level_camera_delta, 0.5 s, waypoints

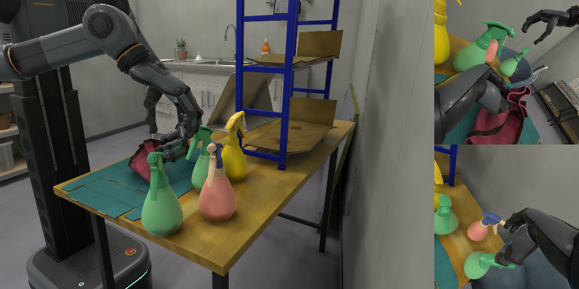R -93 176 599, 0 100 0, 99 0 -16, 64, tips 16 6 123, 27 87 124, 6 87 125, -16 87 121. L -177 317 835, -76 22 -61, -64 -13 76, 1, tips 13 -30 123, 23 -47 123, 6 -48 125, -12 -45 120. Base. Camera 413, 0 34 94, 100 1 0

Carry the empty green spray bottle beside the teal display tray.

R473495487500500501501t500500500i500500500m500500500r500500500 L500500500500500500499t505485496i499509496m500506497r500500500 B500500500
